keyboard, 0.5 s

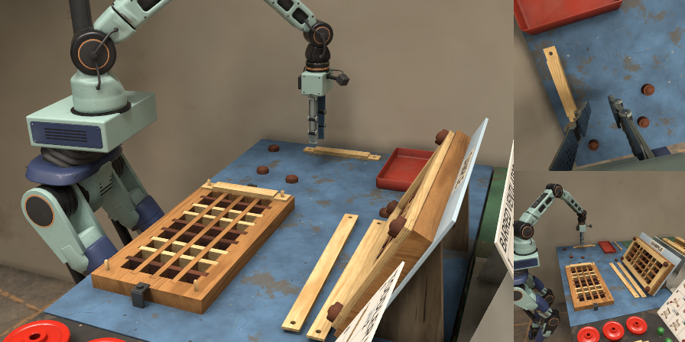R 149 567 1623, -1 100 0, -41 -1 -91, 42. Base. Camera 658, -1 38 92, 100 3 0

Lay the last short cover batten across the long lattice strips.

> d45 f22 w71
